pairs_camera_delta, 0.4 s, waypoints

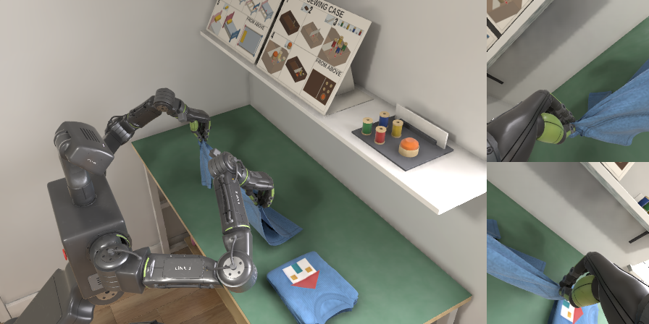R 51 117 1527, 12 78 61, 87 -37 31, 0, tips 16 36 125, 22 48 125, 7 48 125, -12 47 122, -27 49 109. L -147 -89 1829, 11 78 61, -87 37 -32, 0, tips 15 -39 124, 21 -53 126, 4 -51 126, -12 -47 121, -27 -49 109. Base. Camera 1239, -6 -81 -59

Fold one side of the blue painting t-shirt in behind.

R: position x=-23 y=-33 z=-33 rotation rx=+0.8 ry=+2.1 rz=+0.3 thumb thumb_x=+4 thumb_y=+37 thumb_z=-19 index index_x=-4 index_y=-20 index_z=-10 middle middle_x=-2 middle_y=-9 middle_z=-5 ring ring_x=+0 ring_y=+1 ring_z=+0 little little_x=+0 little_y=+0 little_z=+0 | L: position x=-8 y=-38 z=-27 rotation rx=+0.7 ry=+2.6 rz=+0.5 grip=+1 thumb thumb_x=+5 thumb_y=-36 thumb_z=-19 index index_x=-2 index_y=+22 index_z=-11 middle middle_x=+1 middle_y=+11 middle_z=-6 ring ring_x=+0 ring_y=+0 ring_z=+0 little little_x=+0 little_y=+0 little_z=+0 | base forward=+0 left=+0 turn_left=+0.0
